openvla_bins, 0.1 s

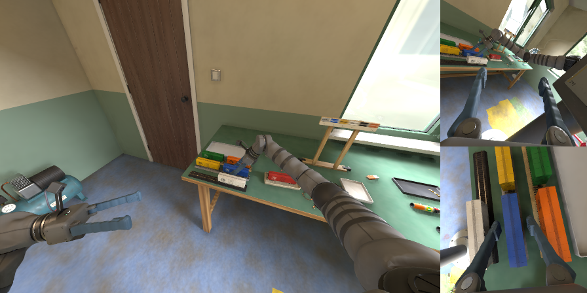R 89 136 867, -49 61 63, 34 -53 78, 62. L -247 172 415, 94 -13 31, 33 14 -93, 124. Camera 645, 0 -83 -56

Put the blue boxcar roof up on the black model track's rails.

128 128 128 128 128 128 127 128 128 128 128 128 128 255
